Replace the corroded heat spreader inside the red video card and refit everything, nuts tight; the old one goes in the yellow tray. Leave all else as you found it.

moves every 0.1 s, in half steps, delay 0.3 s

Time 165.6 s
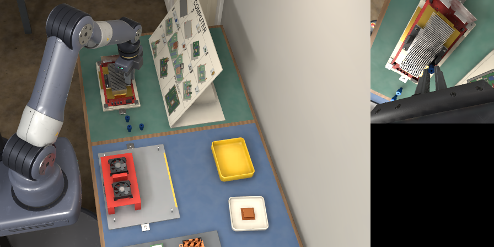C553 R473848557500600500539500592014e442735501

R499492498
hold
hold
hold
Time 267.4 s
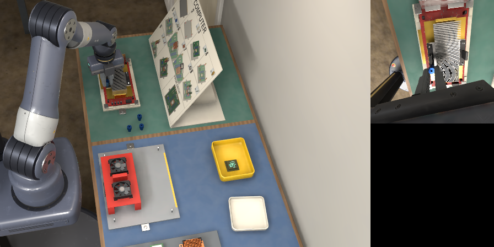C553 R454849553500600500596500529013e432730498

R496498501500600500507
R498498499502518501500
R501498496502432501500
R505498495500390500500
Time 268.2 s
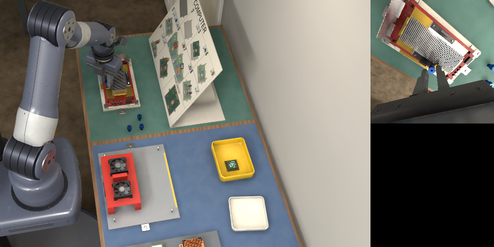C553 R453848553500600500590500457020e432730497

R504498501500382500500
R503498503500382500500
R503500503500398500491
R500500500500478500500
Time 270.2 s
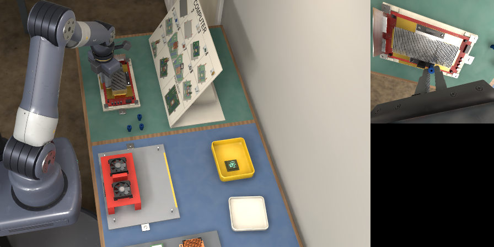C553 R453849553500600500572500430014e432730498

R503498497500408500506
R505498497500390500500
R505498497500388500500
R505500497500390500500
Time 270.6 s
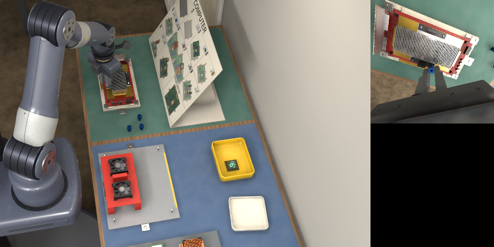C553 R453849553500600500581500441016e432730498

R504500499500392500500
R504498501500388500500
R502498501500388500500
R502498501502390501500
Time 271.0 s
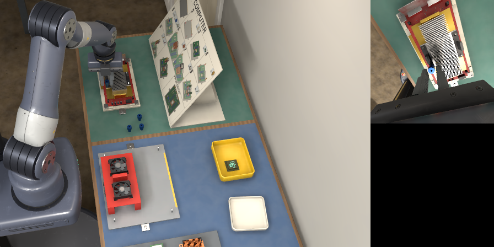C553 R454848553500600500598500520020e432730498

R502500501502406501491
R501498498500486500500
R499498496500570500500
R497498495500610500500
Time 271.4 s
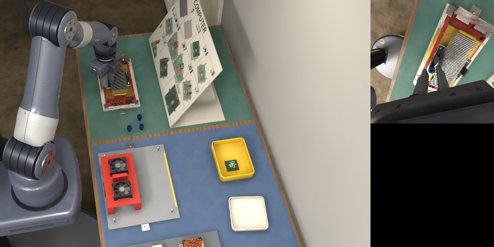C553 R455848553500600500550500586020e433730498

R495498495500618500500
R495498496500618500497
R494498498500620500497
R494498498500618500497
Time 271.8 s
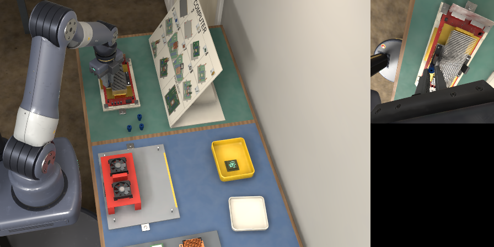C553 R455849553500600500574500567013e432730498

R496498501500616500497
R496498501500618500497
R496498501500602500507
R500498500500518500500
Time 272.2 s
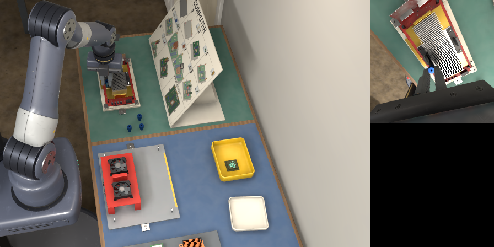C553 R454849553500600500599500484013e432730497

R503498497500430500500
R504500495500390500500
R505500495500382500500
R505498497500382500500
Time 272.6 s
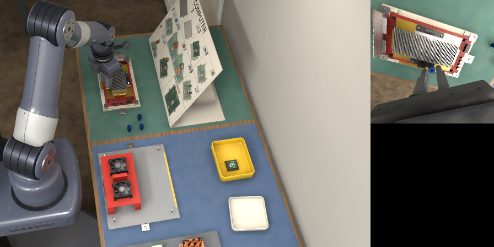C553 R453848553500600500574500433020e431730498

R504498499500382500500
R504498501500382500500
R504500501500382500500
R504500501500382500500
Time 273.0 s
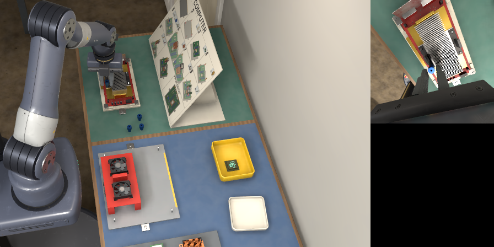C553 R454848553500600500599500512020e432730497

R501498502500398500491
R500498500500480500500
R497498495500570500500
R497500495500610500495
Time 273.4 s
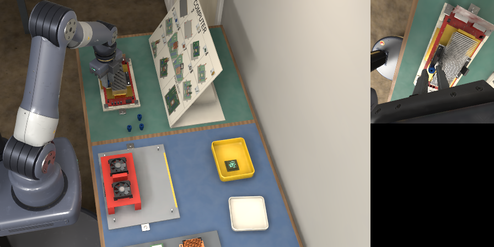C553 R455849553500600500553500585020e432730498

R497500495500618500500
R495498496500620500500
R495498496500618500500
R494498498500616500500
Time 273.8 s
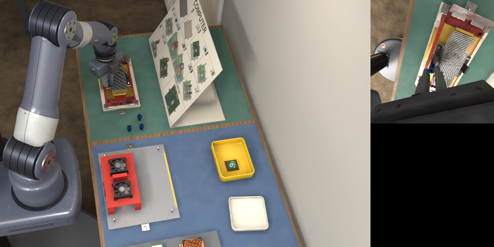C553 R455848553500600500574500568014e432730498

R494498498500618500500
R496498501500618500500
R496498501500602500510
R499498498502518501506
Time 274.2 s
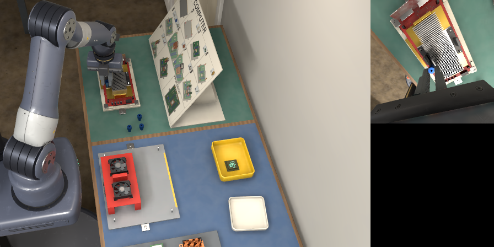C553 R454848553500600500599500484014e432730498

R503498497502430501500
R505500495500390500500
R505500497500382500500
R505500497500382500500
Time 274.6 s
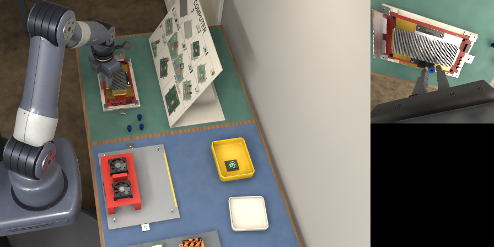C553 R453848553500600500574500433020e432730498

R504498499500382500500
R504498501500382500500
R504498501500382500500
R504500501502382501500
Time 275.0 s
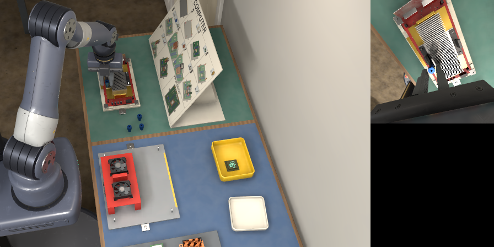C553 R454849553500600500599500513020e432730498

R501500502502398501491
R500498500501478498500
R499498496501564498500
R497498495500604500500
